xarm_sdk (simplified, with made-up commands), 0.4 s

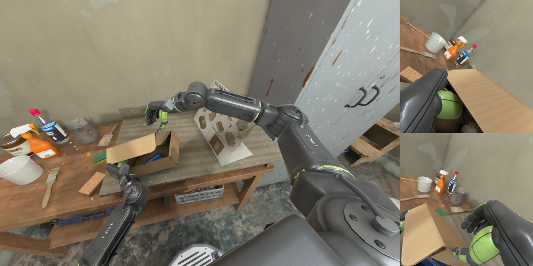R 540 -34 326, 8 43 -90, 80 51 32, 36, tips 16 15 125, 21 65 125, 4 66 125, -13 66 121, -28 68 109. L 567 123 199, 95 -29 -12, -29 -96 -2, 0, tips 23 -47 122, 19 -62 128, 5 -51 125, -12 -44 119, -23 -53 110. Base. Head -24 43. Camera 96 -36 660, 67 -30 -68, -41 -91 0
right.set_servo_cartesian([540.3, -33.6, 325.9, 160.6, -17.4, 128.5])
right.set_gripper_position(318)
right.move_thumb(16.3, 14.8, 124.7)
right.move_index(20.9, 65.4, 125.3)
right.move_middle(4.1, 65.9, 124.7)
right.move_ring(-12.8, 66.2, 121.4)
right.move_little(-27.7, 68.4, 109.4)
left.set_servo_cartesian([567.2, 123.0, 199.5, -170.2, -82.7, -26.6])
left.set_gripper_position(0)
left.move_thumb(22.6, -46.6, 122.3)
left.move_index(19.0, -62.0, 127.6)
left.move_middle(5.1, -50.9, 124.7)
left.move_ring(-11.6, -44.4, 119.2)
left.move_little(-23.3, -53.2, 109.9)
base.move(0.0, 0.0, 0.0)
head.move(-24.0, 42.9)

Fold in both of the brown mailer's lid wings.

right.set_servo_cartesian([541.6, -18.5, 309.3, 158.6, -18.6, 127.8])
right.set_gripper_position(179)
right.move_thumb(32.5, 55.4, 112.7)
right.move_index(20.6, 65.3, 124.9)
right.move_ring(-12.4, 66.9, 121.5)
right.move_little(-27.0, 68.3, 109.2)
left.set_servo_cartesian([563.7, 104.4, 204.1, -174.8, -83.8, -23.4])
left.move_thumb(20.1, -73.1, 106.6)
left.move_index(19.4, -33.0, 116.0)
left.move_middle(5.1, -42.6, 120.1)
left.move_ring(-11.4, -44.8, 119.6)
left.move_little(-27.1, -48.9, 109.0)
base.move(0.1, 0.0, 0.0)
